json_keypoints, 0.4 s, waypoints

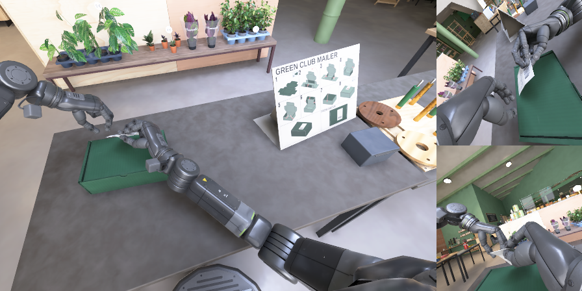R 523 187 171, 37 90 -22, 82 -21 52, 0, tips 15 40 124, 24 49 125, 6 57 125, -10 43 56, -22 42 51. L 587 274 147, 0 0 -100, -39 92 0, 14, tips 15 -32 124, 24 -61 125, 6 -61 125, -10 -40 66, -22 -39 60. Base. Head -10 48. Camera 91 -11 596, 63 -12 -77, -17 -98 1
{"right": {"points": [478.0, 78.8, 197.5, 514.3, 189.2, 166.1, 530.8, 185.0, 176.6], "thumb": [15.1, 40.5, 123.9], "index": [23.7, 48.5, 125.1], "middle": [5.7, 57.0, 125.2], "ring": [-10.4, 43.2, 55.6], "little": [-21.9, 41.8, 51.2]}, "left": {"points": [587.6, 273.7, 266.7, 580.9, 289.2, 146.7, 594.0, 258.0, 146.7], "thumb": [15.0, -32.2, 124.2], "index": [23.5, -61.1, 125.1], "middle": [6.2, -61.0, 125.3], "ring": [-9.8, -40.2, 65.9], "little": [-21.5, -39.0, 59.7]}, "base": [0.0, 0.0, 0.000], "head": [-0.175, 0.838]}

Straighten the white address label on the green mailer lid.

{"right": {"points": [476.4, 78.1, 180.1, 511.8, 188.5, 147.7, 528.6, 184.3, 157.8], "thumb": [19.0, 50.2, 120.7], "index": [22.8, 45.0, 123.9], "middle": [6.4, 55.6, 124.8], "ring": [-10.6, 43.6, 55.3], "little": [-21.4, 41.3, 51.8]}, "left": {"points": [586.3, 230.1, 259.4, 579.5, 245.7, 139.4, 592.7, 214.3, 139.5], "thumb": [15.2, -32.3, 124.5], "index": [23.7, -60.9, 125.3], "middle": [6.2, -60.4, 124.8], "ring": [-9.8, -40.2, 66.3], "little": [-21.2, -39.1, 60.1]}}
